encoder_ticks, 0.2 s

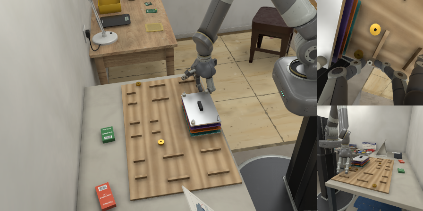R joints 12 31 -13 129 12 26 13, 432 -167 34, 0 0 -100, 50 -87 0, 23, tips 0 -24 176, 30 125 157, 0 22 178, -30 124 157. Torso joints 812. Base. Camera 560 1025 966, 6 -76 -65, -100 -2 -7
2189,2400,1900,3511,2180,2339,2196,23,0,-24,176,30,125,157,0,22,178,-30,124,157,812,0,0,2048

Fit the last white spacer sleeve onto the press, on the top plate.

2191,2404,1902,3510,2182,2334,2196,13,0,-20,176,30,125,157,0,17,178,-30,124,157,812,0,0,2048
